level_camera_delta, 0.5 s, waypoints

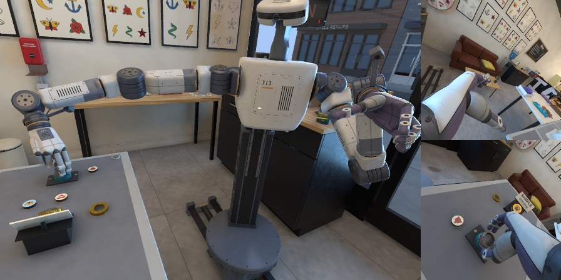R -464 405 600, 0 100 0, 77 0 -64, 46, tips 15 16 124, 24 77 125, 6 78 125, -10 40 66, -22 39 59. L 318 121 396, -83 29 -49, -50 4 87, 96, tips 15 12 123, 21 -106 124, 4 -106 125, -13 -107 122, -28 -104 102. Base. Camera 449, 3 41 91, 100 -7 0

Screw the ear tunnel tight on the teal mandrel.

R500501501500501500490t500505500i500496500m500496500r500500499l500500500 L500500501 B500500500
